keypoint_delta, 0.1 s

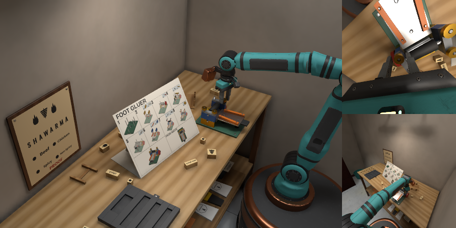R 296 1001 1535, 1 100 0, -77 1 -64, 36. Base. Camera 1110, 1 58 81, 100 -2 0

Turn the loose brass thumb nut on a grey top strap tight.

R501500500473500516523500482 B500500500
